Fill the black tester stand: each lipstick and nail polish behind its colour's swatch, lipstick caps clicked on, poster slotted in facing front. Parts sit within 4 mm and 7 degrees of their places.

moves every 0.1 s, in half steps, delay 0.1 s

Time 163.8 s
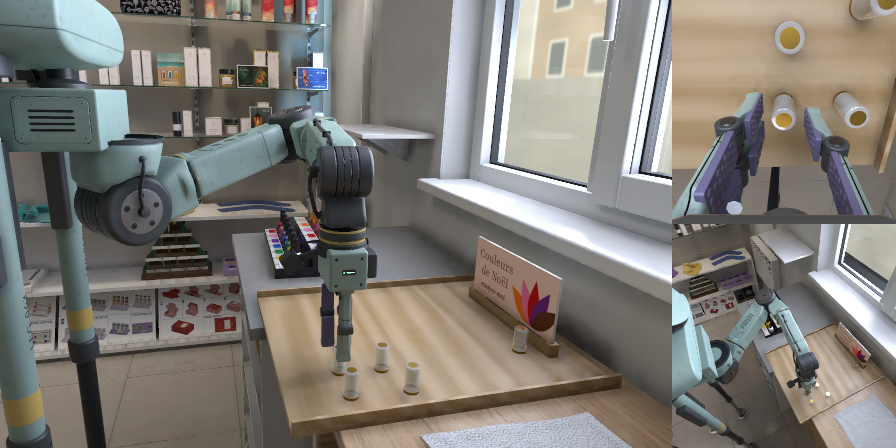C514 R507586408500600500522500402035e484518495

R500508500
hold
hold
R500500500500500500475
hold
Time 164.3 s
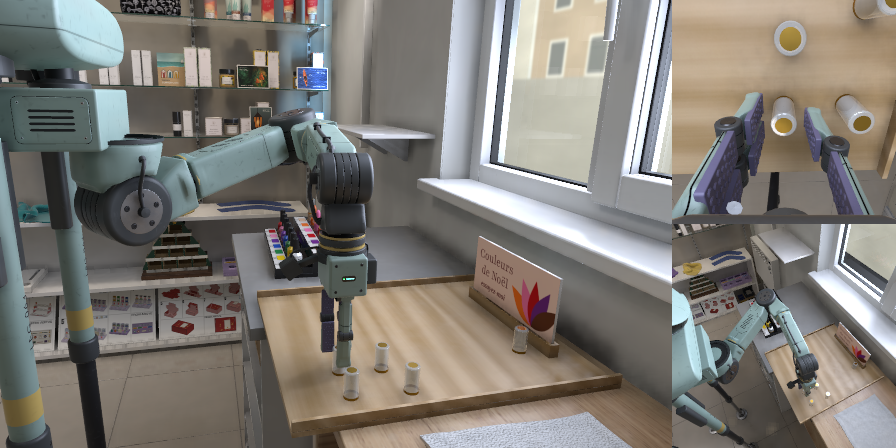C514 R507587408500600500522500402035e484519495

hold
hold
hold
hold
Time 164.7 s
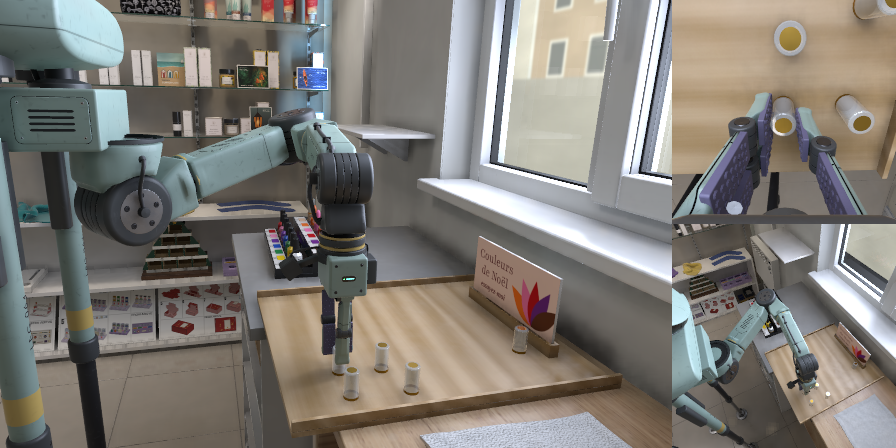C514 R507587408500600500522500402020e484519495

hold
hold
R500496500
R500482500
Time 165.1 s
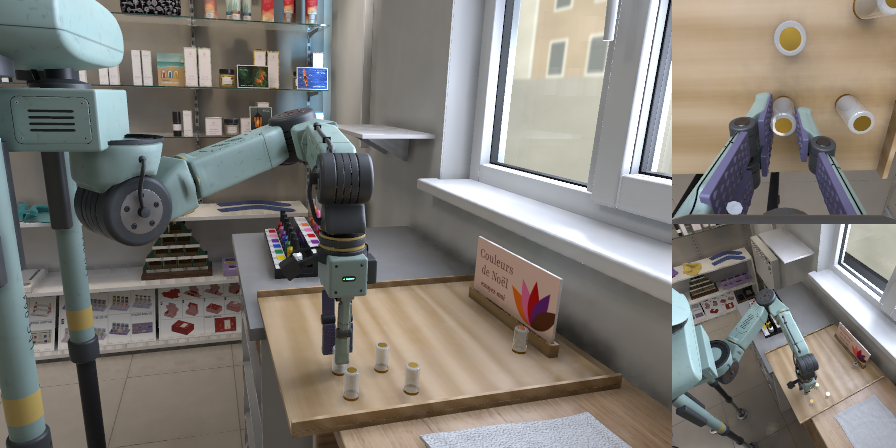C514 R507587408500600500522500402019e484519495

R501464503e491478501
R500440513e480472510
R498424529e465470522
R493428561e442482545
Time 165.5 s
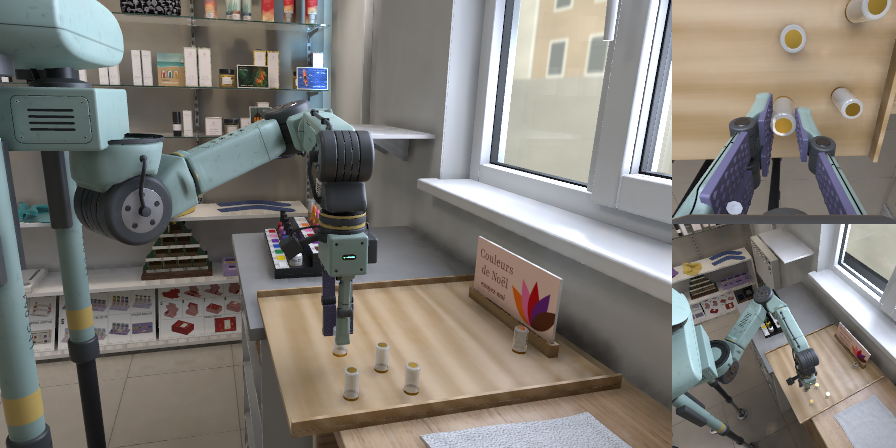C514 R507576411501600500522500402019e480514497

R492444590e421496561
R491464611e407514571
R491478616e405522566
R489486617e402528561
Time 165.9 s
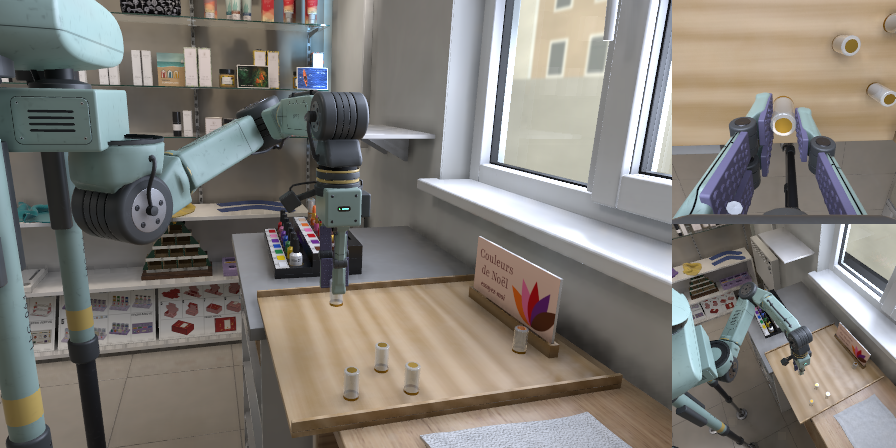C514 R505567431501600499522499402019e461516511

R489488617e404528551
R490488619e400524543
R490486619e392498530
R489488617e397494521
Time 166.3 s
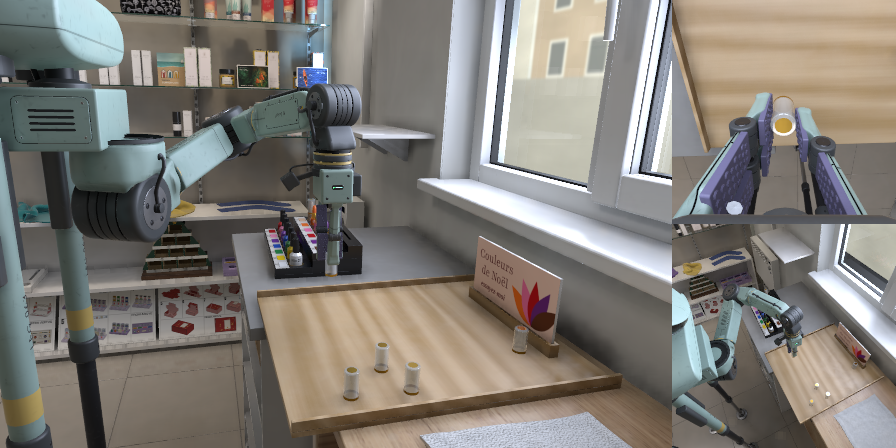C514 R502564455501600499522499402019e440520520

R488486619e401486512
R490486619e407484506
R491488616e423494503
R489486615e436504501
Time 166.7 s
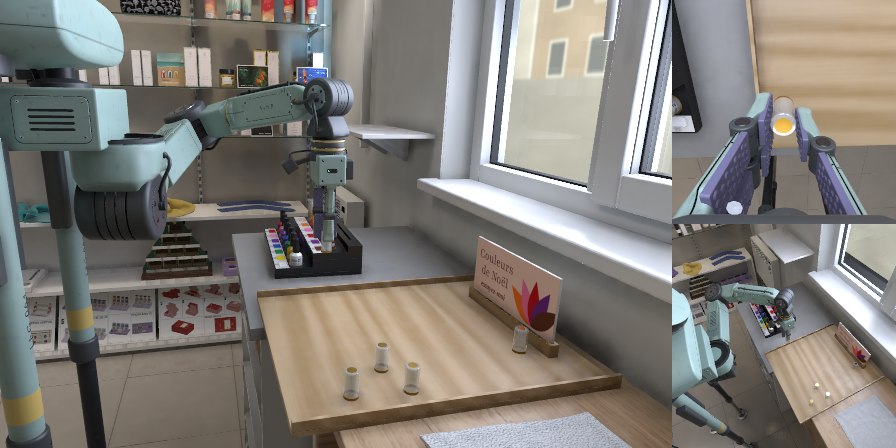C514 R500561479500600499522499402019e421518521

R490486619e437486493
R490486619e446482492
R491486616e461494495
R491488616e473508499
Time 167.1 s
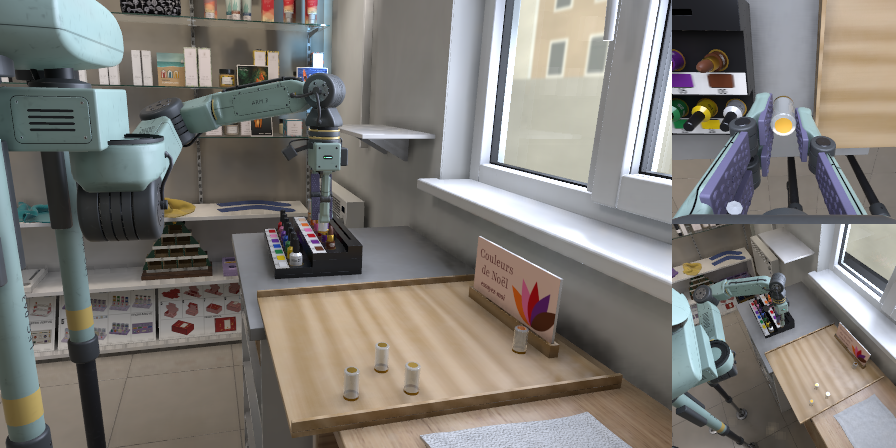C514 R497558504500600499522499402019e410517520

R489488615e482504498
R489488615e484480492
R491486616e493474491
R491486618e503486497
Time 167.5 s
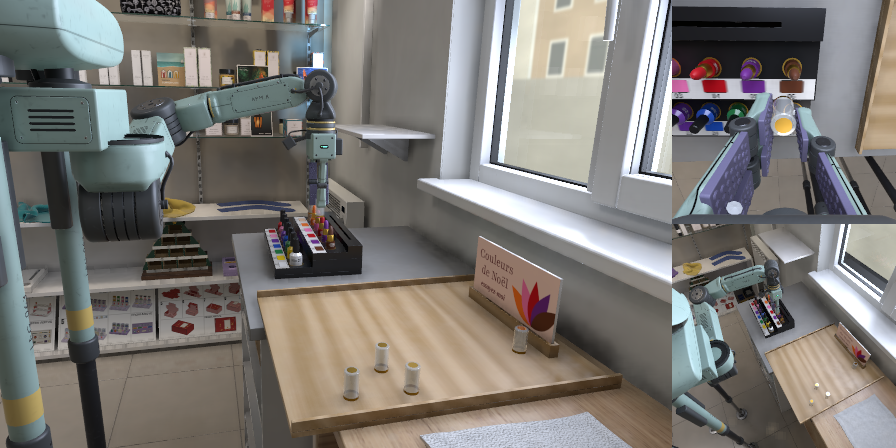C514 R495555528500600499522499402019e407514519

R491488616e512502502
R491486618e522502504
R491488616e530502504
R493490616e540502506
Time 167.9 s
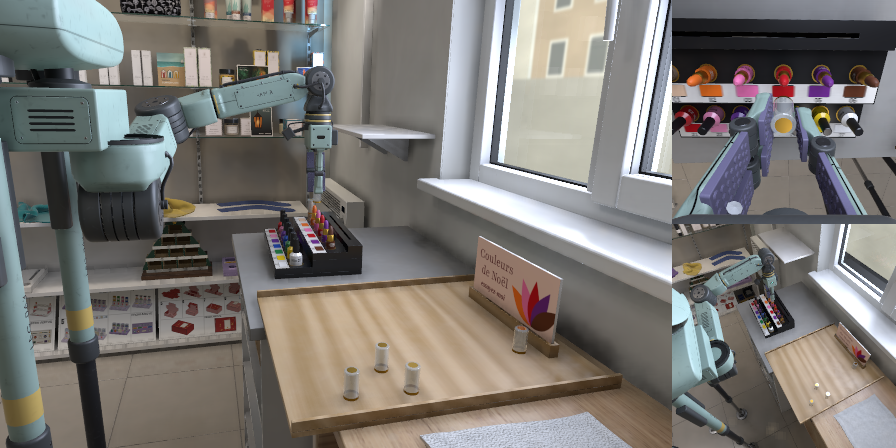C514 R492552552500600499522499402019e411515520

R493496612e545502505
R494516591e537508504
R495534568
R499540538
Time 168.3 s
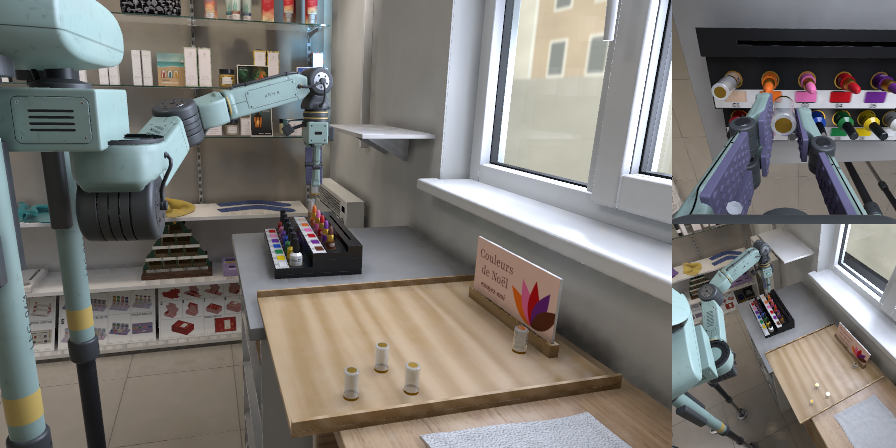C514 R490555571500600499522499402019e419517521

R504534514
R504522501
hold
hold
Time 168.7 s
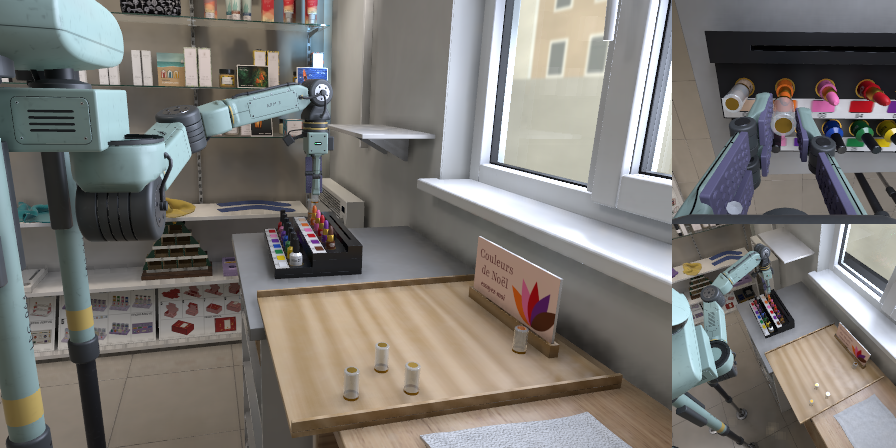C514 R490559573500600500522500402019e419520521

hold
R501500498
R501504498
R498508499
R498512499
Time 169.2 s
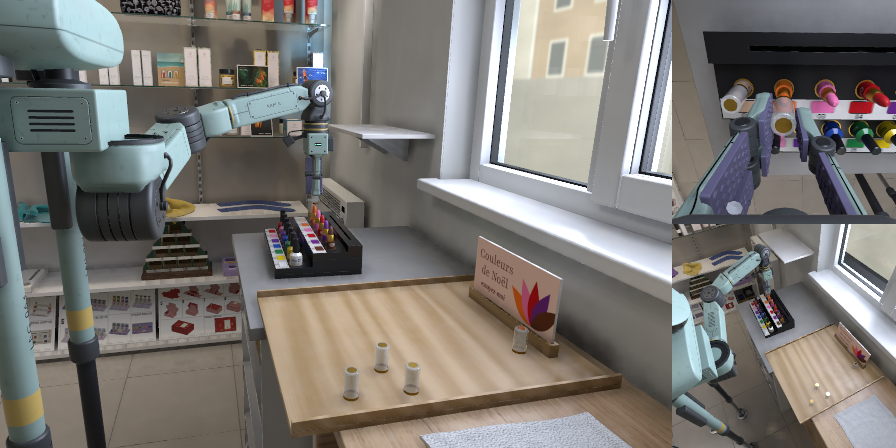C514 R490560572500600500522500402019e418520522

R498512499
R500512500
R500512500
R500512500
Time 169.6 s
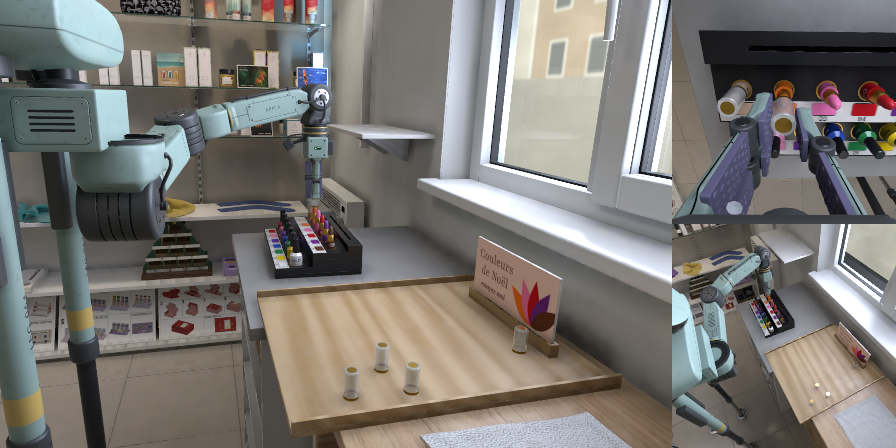C514 R490563572500600500522500402019e418521522

R500512500
R500512500
R500512500
R500510500
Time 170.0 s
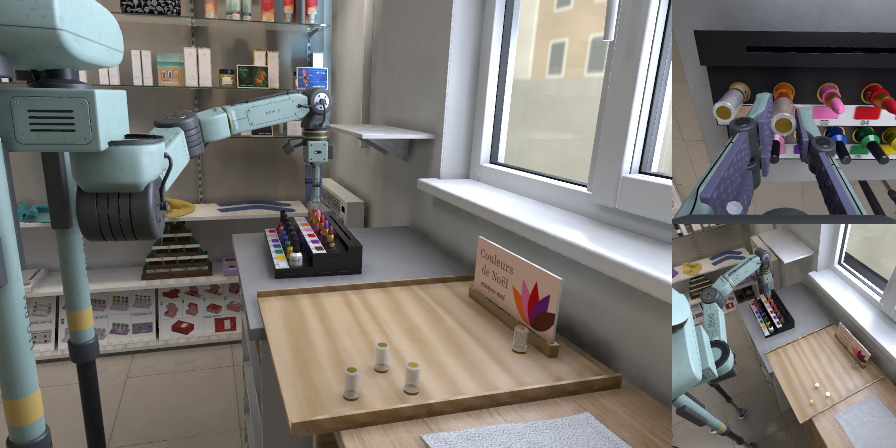C514 R490565572500600500522500402019e417523522

R500510500
R500512500
R500512500
R500512500e496496499
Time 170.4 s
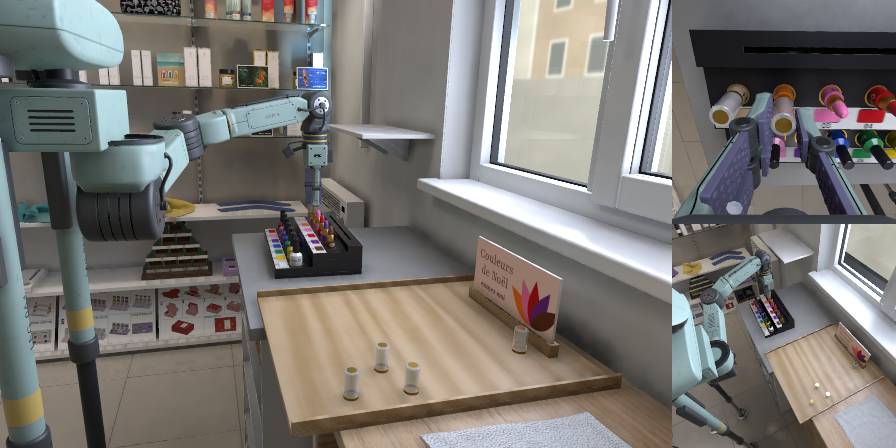C514 R490567572500600500522500402019e417524522

R500512500e496496499
R500510500e499504502
R500510500e497506501
R500510500e499506502
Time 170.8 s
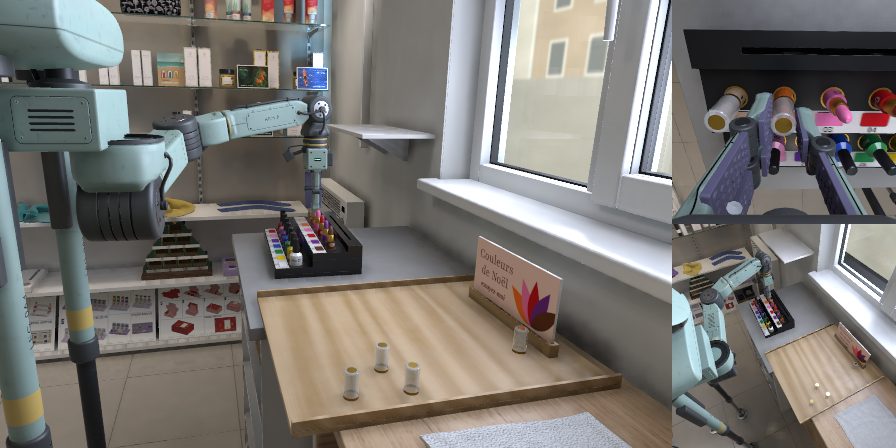C514 R490570572500600500522500402019e416524522

R500510500
R500512500
hold
R500508500
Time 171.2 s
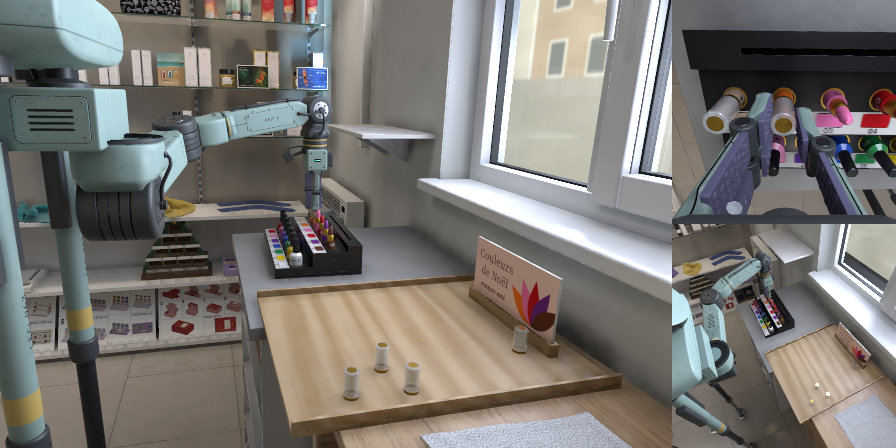C514 R490570572500600500522500402019e416525523

R500502500
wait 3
R500502500500500500516
hold
hold
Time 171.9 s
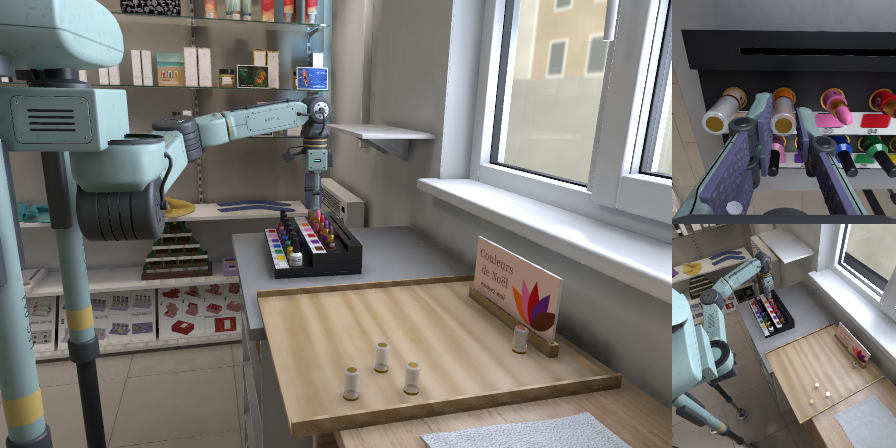C514 R490570572500600500522500402025e416525523

hold
hold
hold
R500498500
R500484500
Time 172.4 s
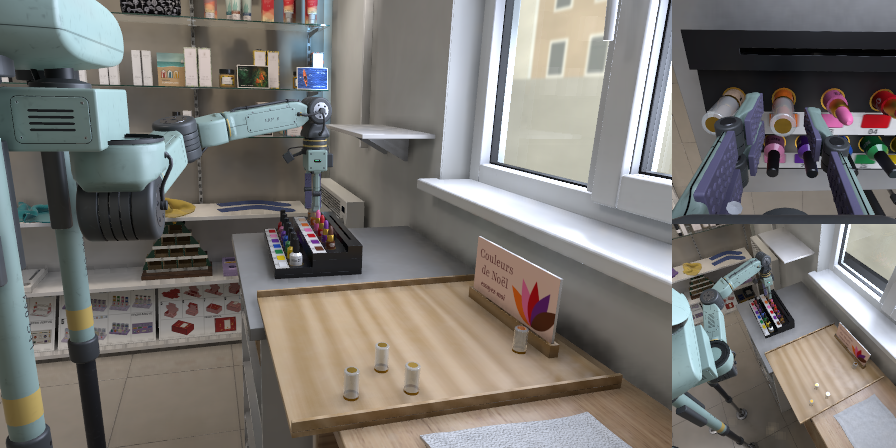C514 R490570572500600500522500402035e416525523

R501466498
R503442486
R507426468e503460491
R514430437e491458488
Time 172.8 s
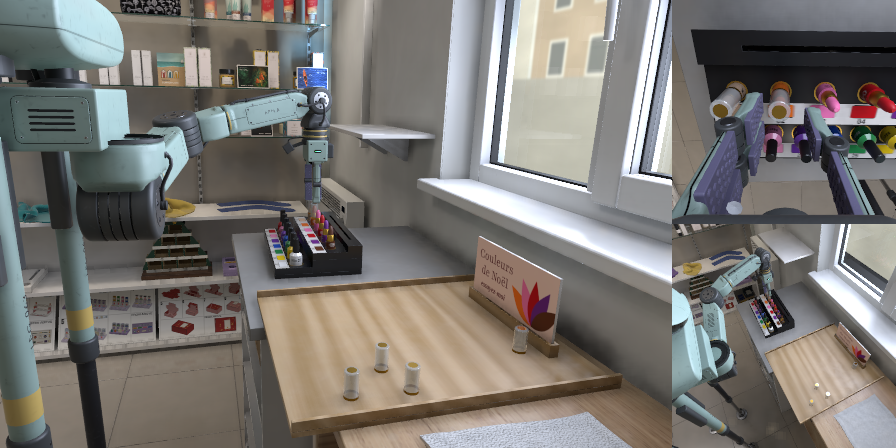C514 R491559569501600500522500402035e417520521

R517450410e482466490
R518474394e477482494
R518490388e478492496
R521506386e486494497
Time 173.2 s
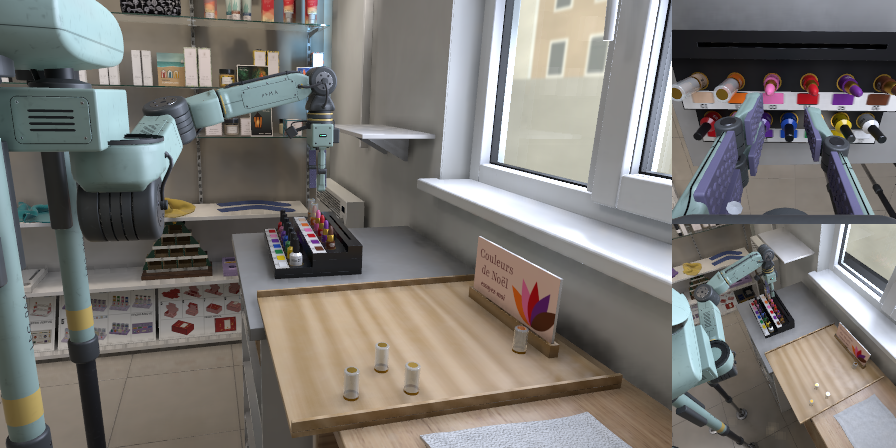C514 R495552549500600501522501402035e412515520

R521514386e492496497
R521516385e498498499
R521516385e506498500
R523516387e513496500
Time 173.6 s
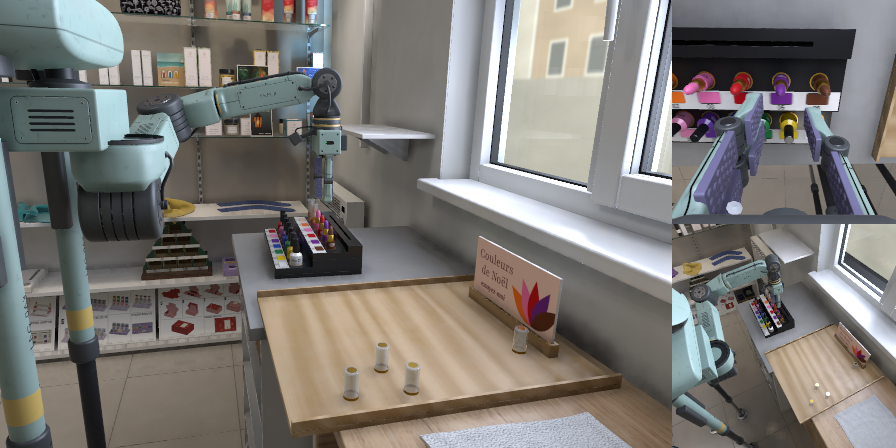C514 R499555526500600501522501402035e411514519

R523516385e522494499
R521516385e528490499
R521516385e534490499
R521516385e541488497
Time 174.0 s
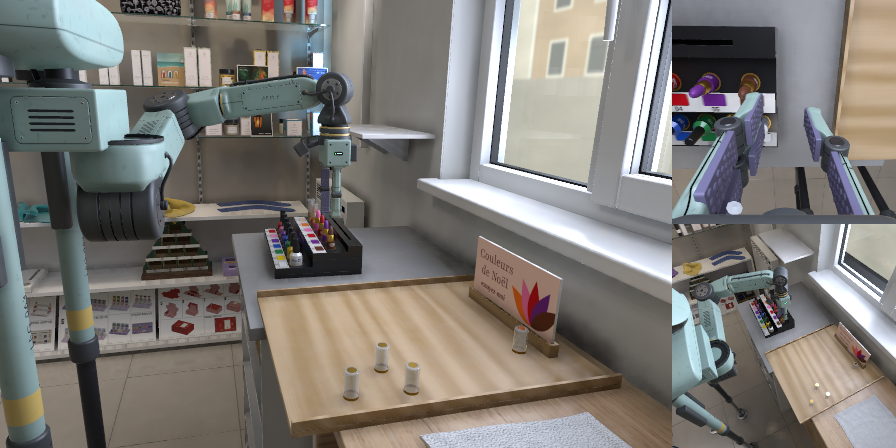C514 R504558502500600501522501402035e416511519

R521518385e548488496
R521516385e555486494
R521516385e567500496
R521516385e581520499
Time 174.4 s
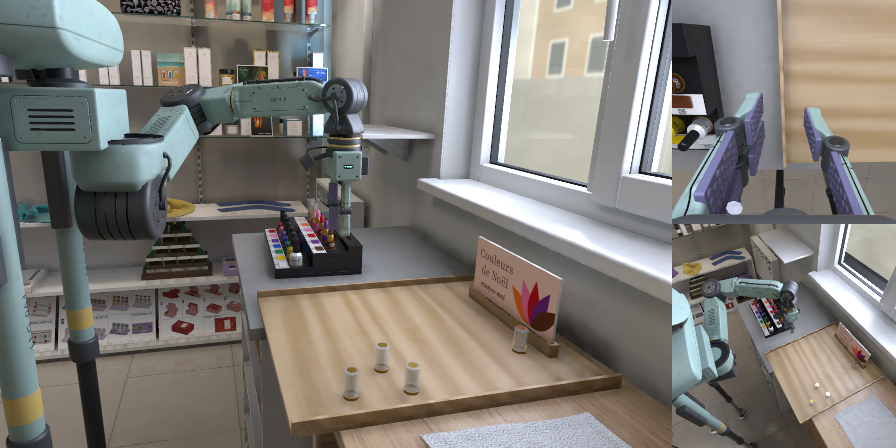C514 R509562478500600501522501402035e428509518

R523518387e583514493
R523516387e583494480
R521516385e591498475
R521516386e598516473
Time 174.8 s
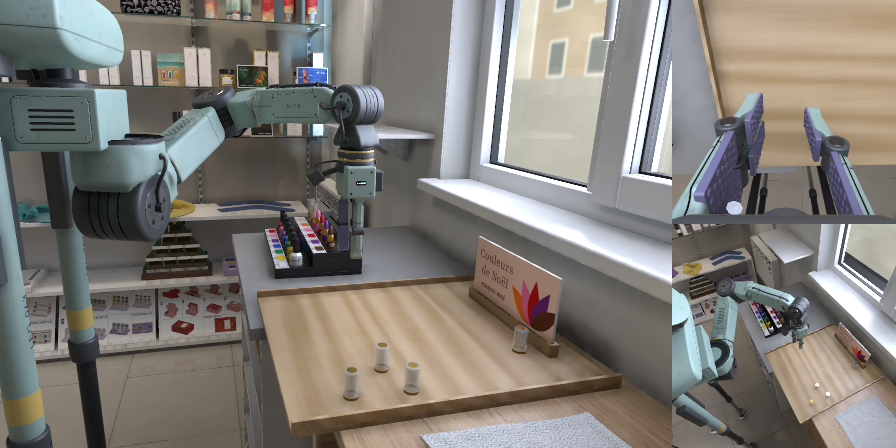C514 R514565455500600501522501402035e446510515

R521516386
R521516386
R522514389e594506448
R522518389e600526444
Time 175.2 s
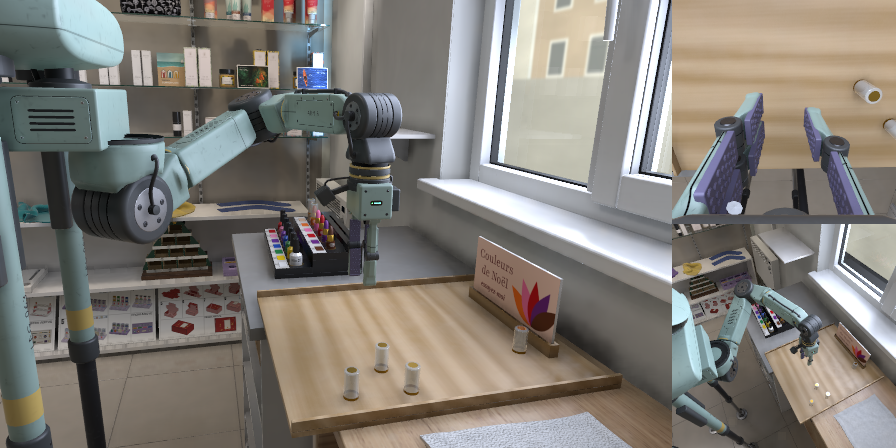C514 R518568432500600501522501402035e467511506

R521522391e594524438
R517532409e573514443
R511542432498500499500e549510458
R507542462
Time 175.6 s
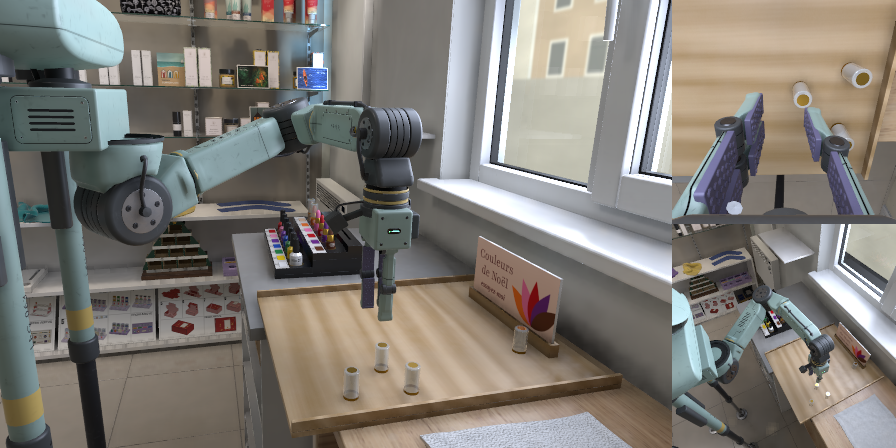C514 R522575413500600501522501402035e484515494

R503534484
R501520496
hold
hold
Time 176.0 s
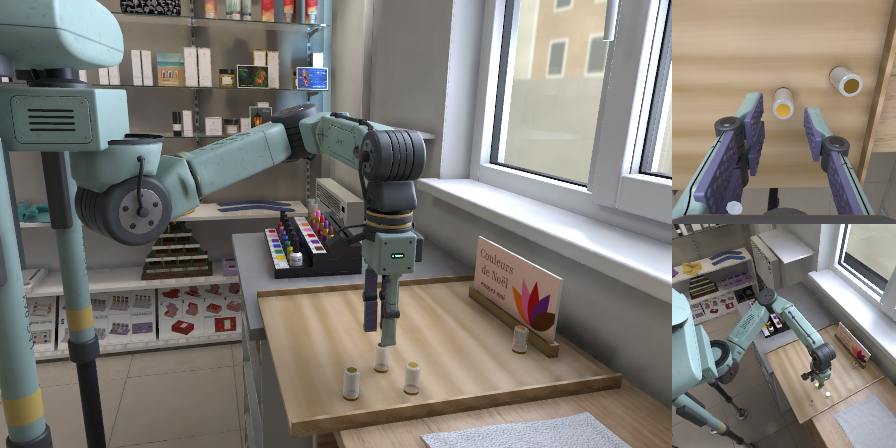C514 R522580410500600500522500402035e485517493

hold
R499510502
R499522502
R500530500
R501528498
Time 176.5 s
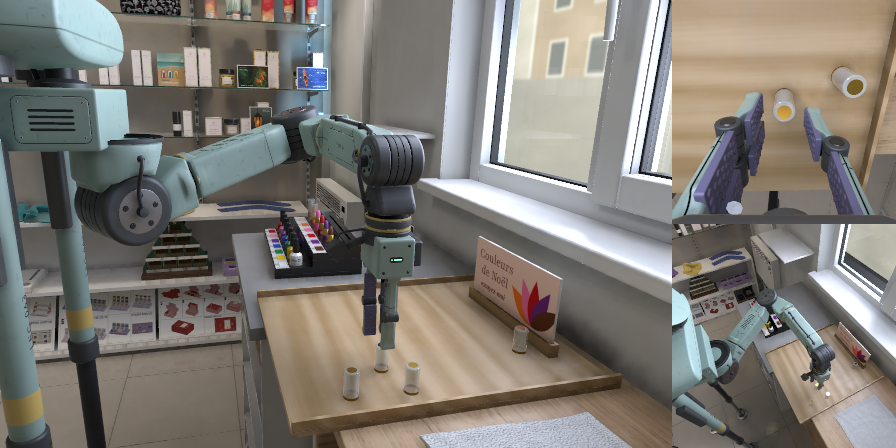C514 R522583411500600500522500402035e486519493

R500522500
R500516500
hold
hold
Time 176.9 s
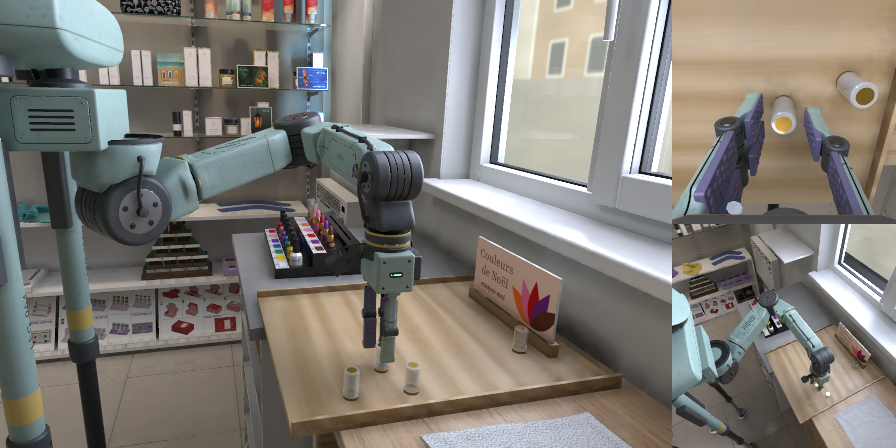C514 R522587411500600500522500402035e486521494

hold
R499500502500500500475
hold
R500500500
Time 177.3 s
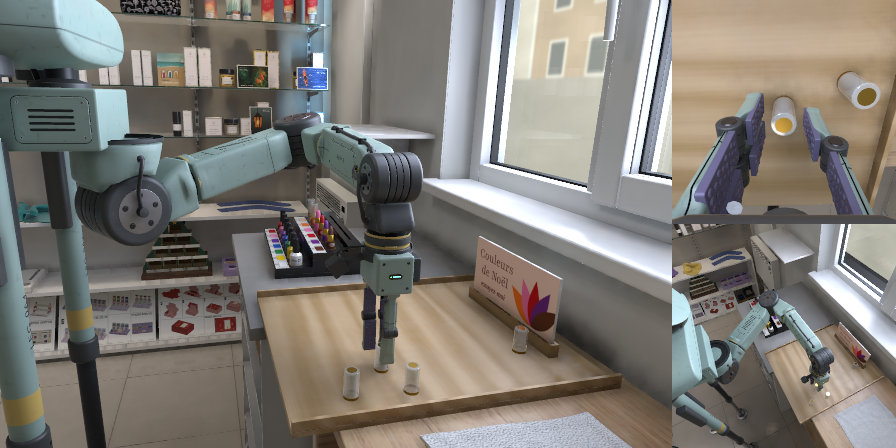C514 R522587411500600500522500402031e486521494

hold
hold
hold
hold
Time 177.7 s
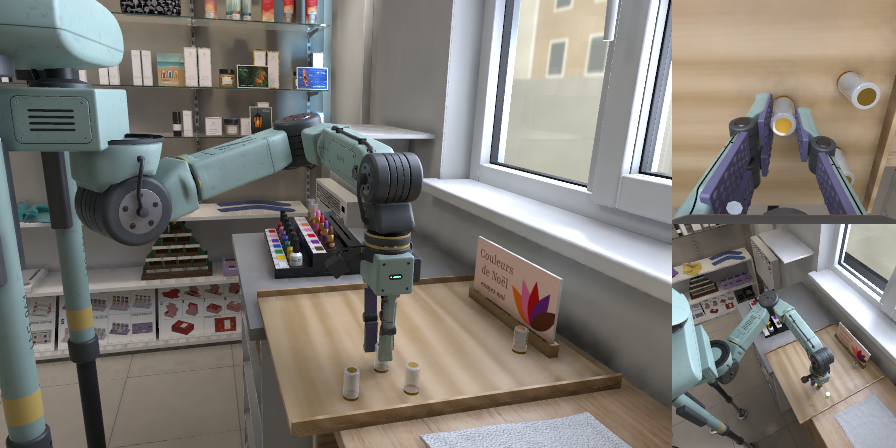C514 R522587411500600500522500402019e486521494

hold
R500498500
R500484500
R499464502
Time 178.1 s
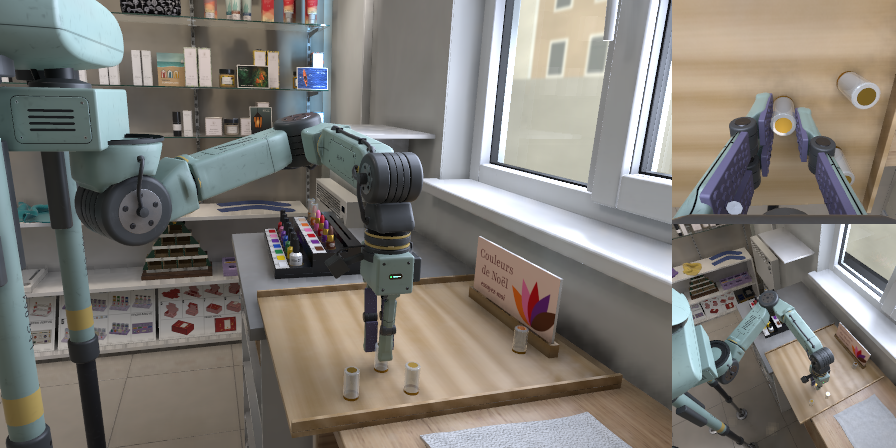C514 R522586411500600500522500402019e486520494

R498438512e483468507
R496424528e469462515
R490428558e449470537
R484442588e431488556
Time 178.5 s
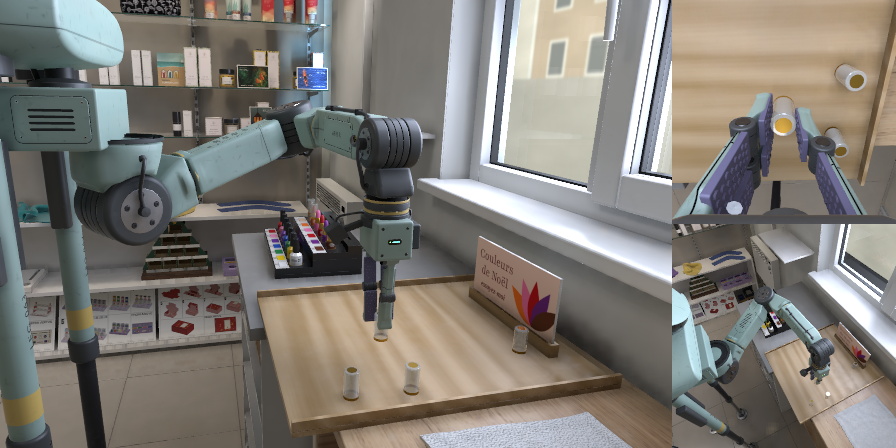C514 R521572416501600500522500402019e480514497

R481462608e417500568
R480478612e417510562
R479486614e414516559
R479486615e411518554
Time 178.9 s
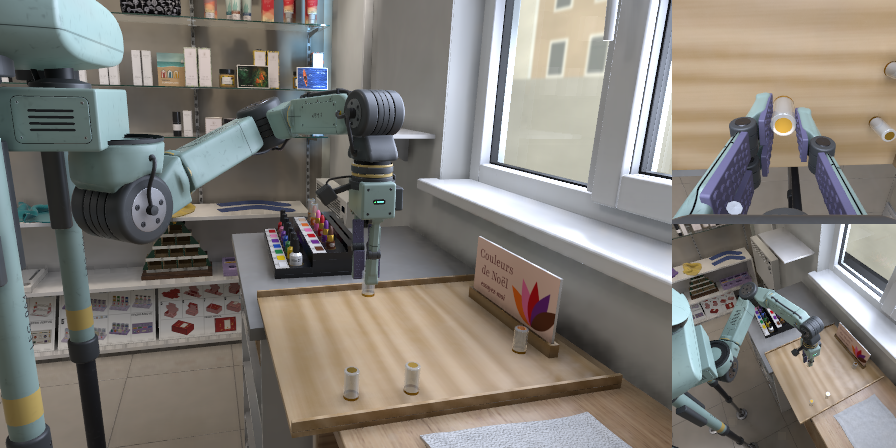C514 R517566439501600499522499402019e462516510

R478486617e409518547
R479486615e413518537
R479486615e415518532
R479486614e414498521
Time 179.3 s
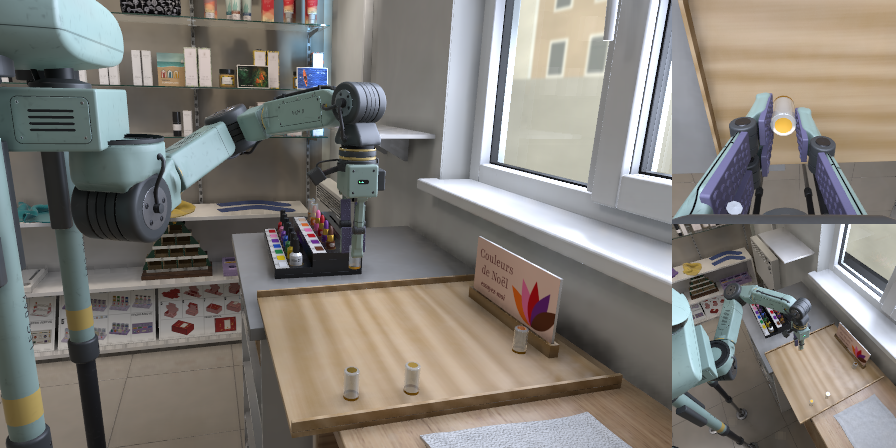C514 R512563463500600499522499402019e443520519

R482486612e413480512
R479486614e421488508
R479484614e430498507
R479484615e432486500
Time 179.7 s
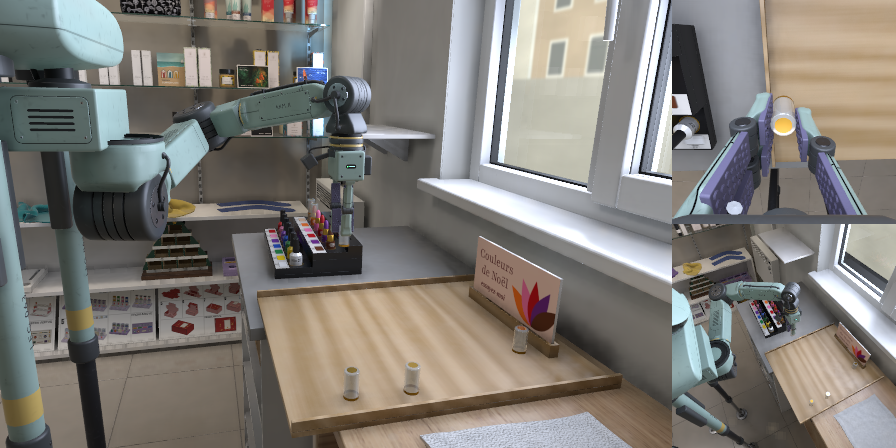C514 R507560486500600499522499402019e426518521

R480484616e440482496
R480486616e453490496
R479486614e464504500
R480486612e472508501
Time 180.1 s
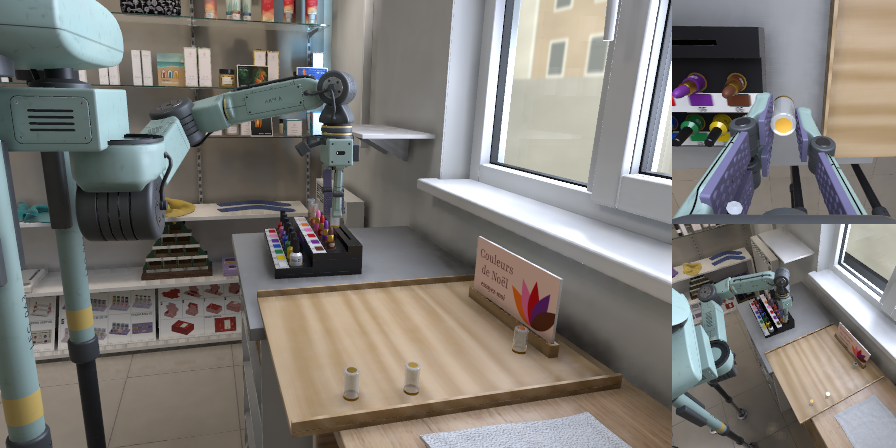C514 R503556510500600499522499402019e416517521

R479486614e474490495
R479486614e481472489
R479484614e490478492
R479484614e501494498
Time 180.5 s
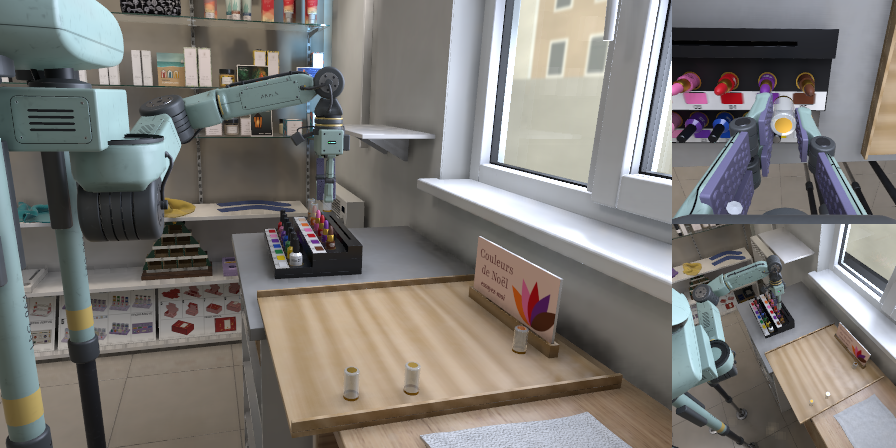C514 R498553533500600499522499402019e412514519

R481488614e510500501
R483496609e516504503
R485514590e515512505
R489532568
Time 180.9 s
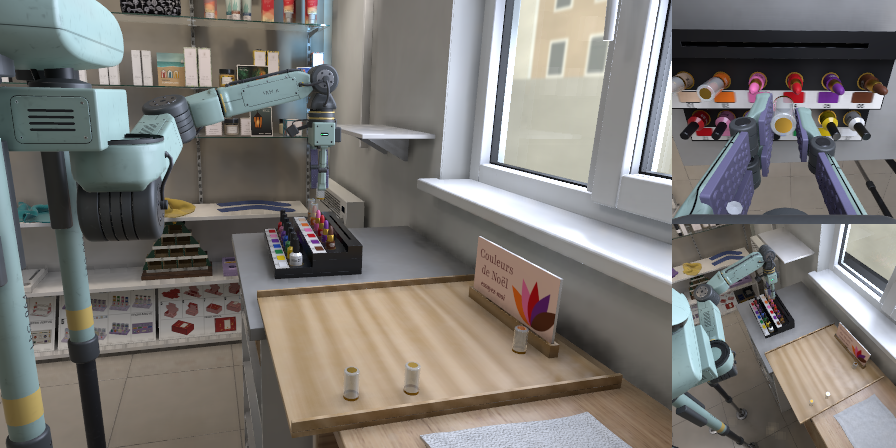C514 R494552555500600499522499402019e414515520

R496540535
R500534513
R502522501
hold
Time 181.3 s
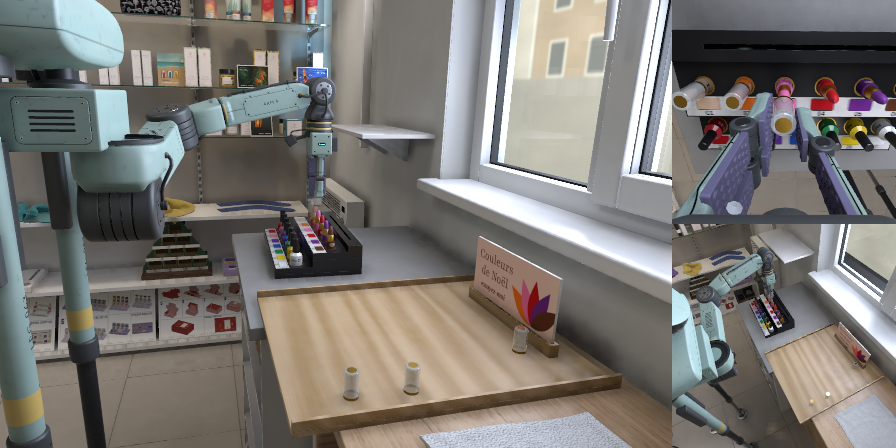C514 R493559560500600500522500402019e414519521

hold
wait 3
R501502498
R501506498
R498510499
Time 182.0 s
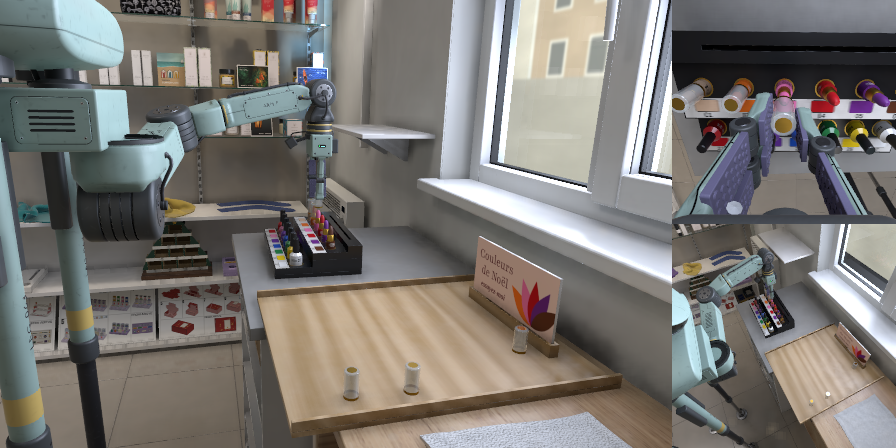C514 R493560559500600500522500402019e414519521

R498512499
R500512500
R500512500
R500512500
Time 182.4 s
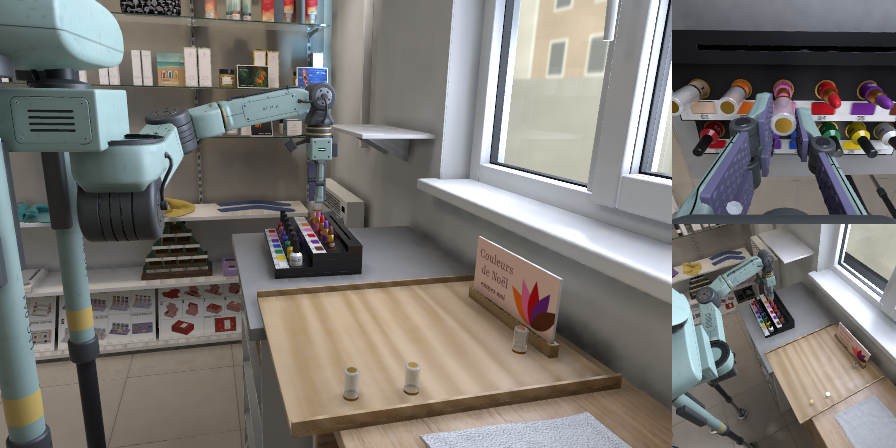C514 R493562559500600500522500402019e413521521

R500512500
R500512500
R500510500
R500510500e498496499
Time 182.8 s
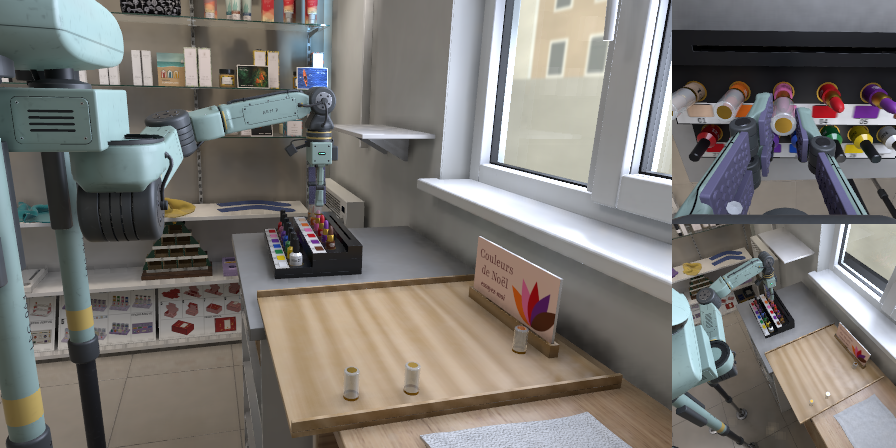C514 R493564559500600500522500402019e413522522

R500512500e498496499
R499512502e497504501
R500512500
R500510500
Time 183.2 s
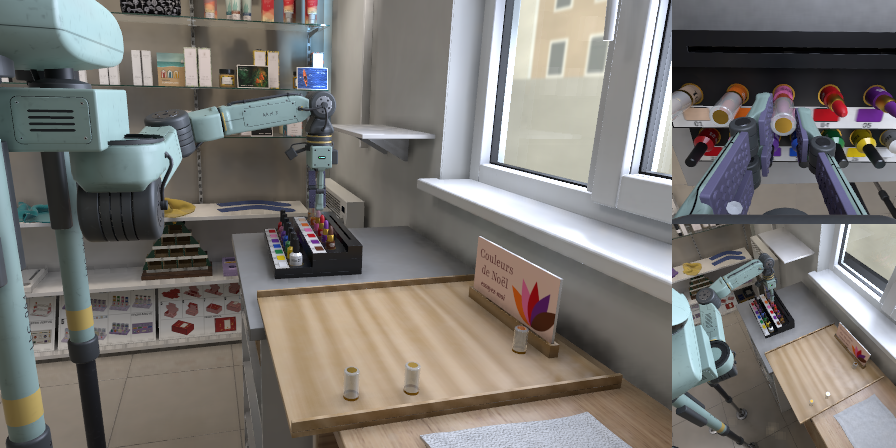C514 R493567559500600500522500402019e412523522

R500512500
R500512500
R500512500
R500510500
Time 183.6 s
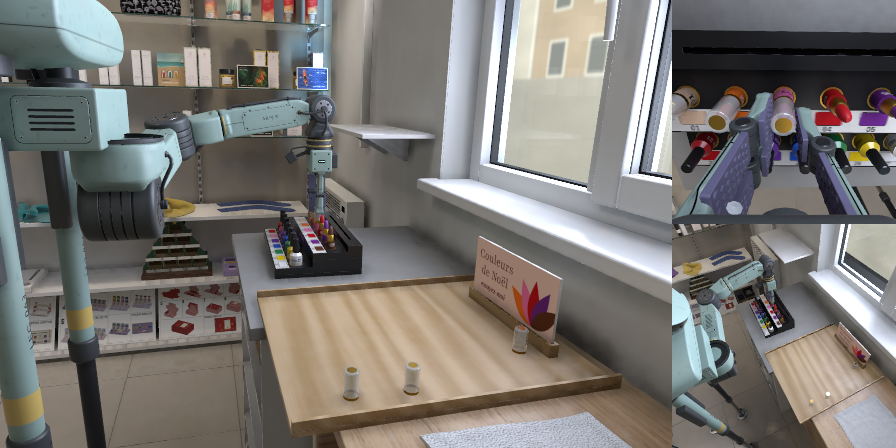C514 R493569559500600500522500402019e412524522

R500510500
R500512500
hold
R500508500
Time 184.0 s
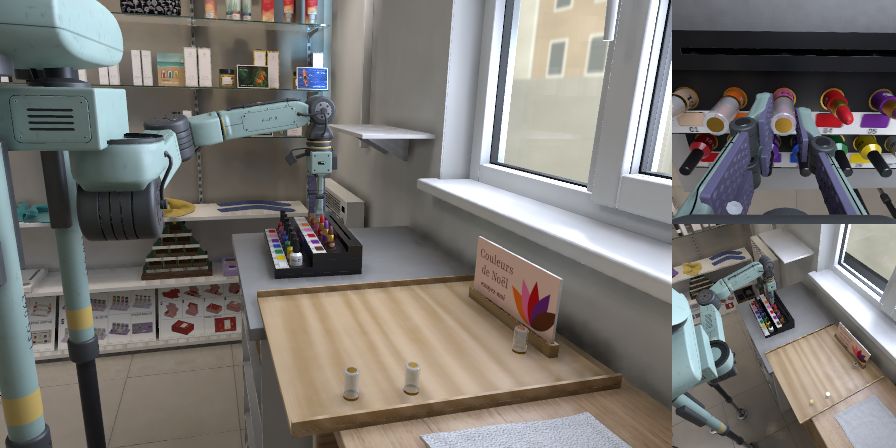C514 R493570559500600500522500402019e412524522

R500504500
R500502500
hold
hold
R500502500500502500516
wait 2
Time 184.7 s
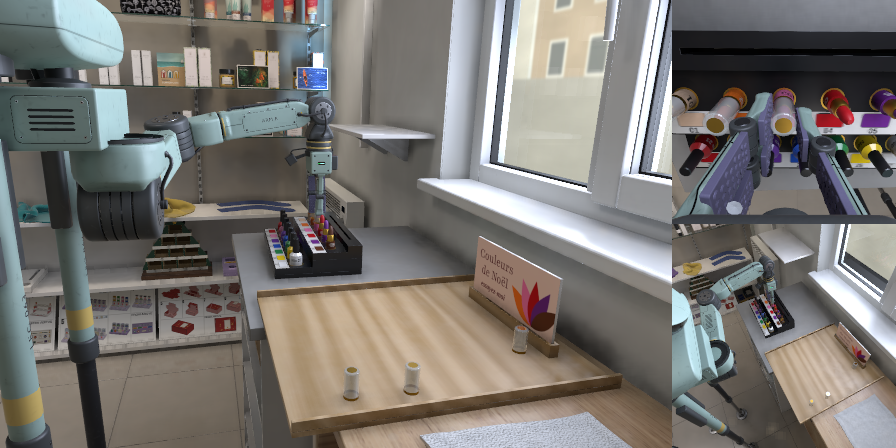C514 R493570559500600500521500402021e412524522

hold
hold
hold
R500490500
R500474500
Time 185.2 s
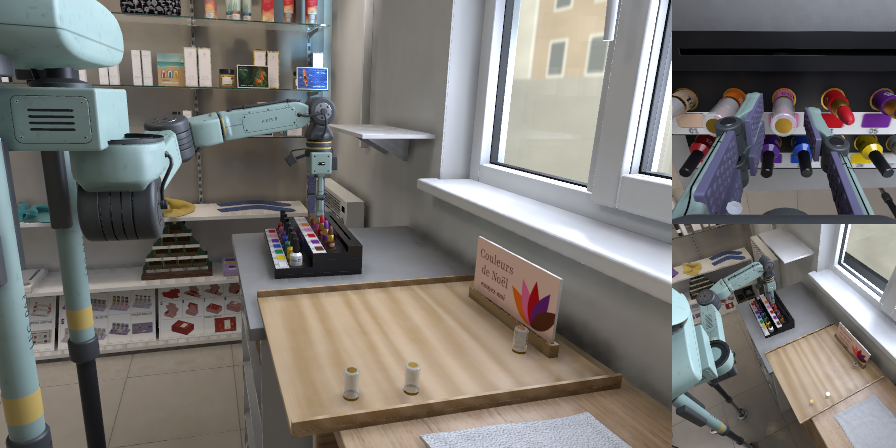C514 R493570559500600500521500402035e412524522

R502454488
R502436469e501464492
R505436443e493460489
R508452412e487466489
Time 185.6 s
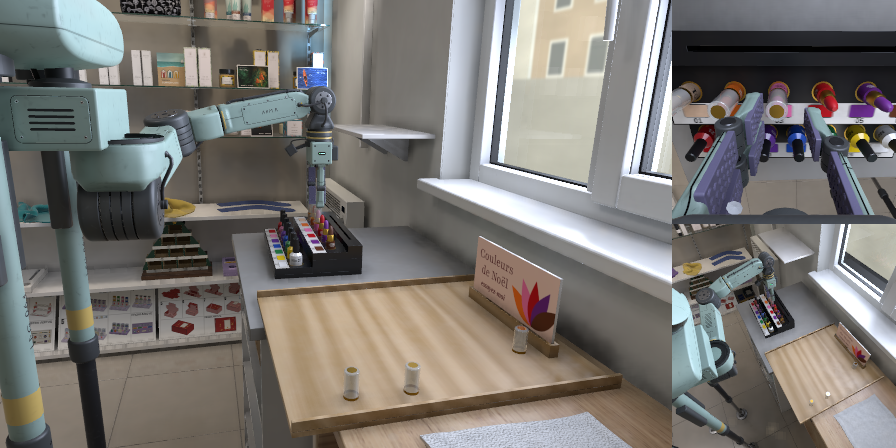C514 R493560555500600500521500402035e412518521

R510476393e484480492
R511494385e485488495
R511506383e491492497
R511514383e497494497
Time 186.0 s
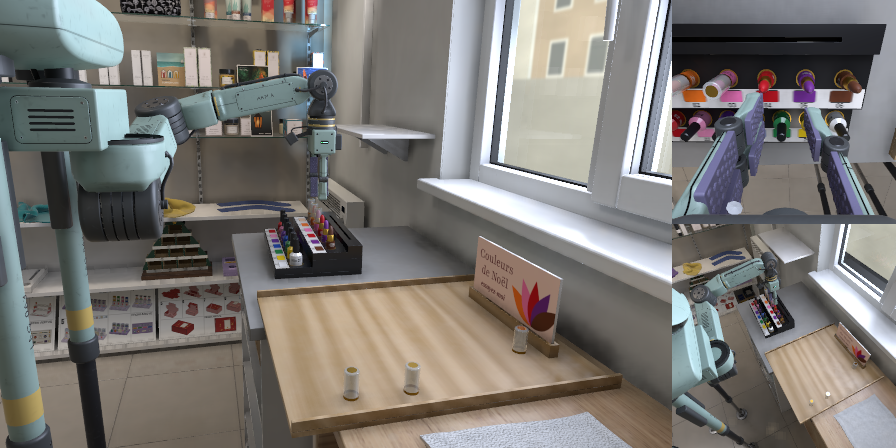C514 R496555533500600501521501402035e408515519

R511514385e505494498
R510514381e511494500
R511512383e517490500
R512514381e526486499
